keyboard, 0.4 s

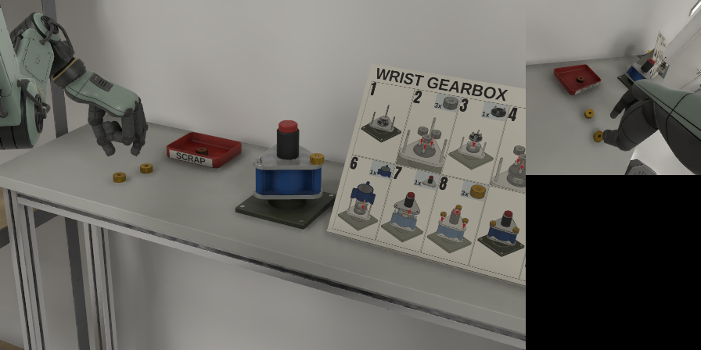R -271 636 1553, 6 99 8, 99 -5 -15, 16, tips 19 32 148, 21 81 150, 8 53 90, -13 48 80. Camera 708, 0 41 91, 100 0 0

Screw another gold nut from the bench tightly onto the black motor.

> a10 f33 w4 x1
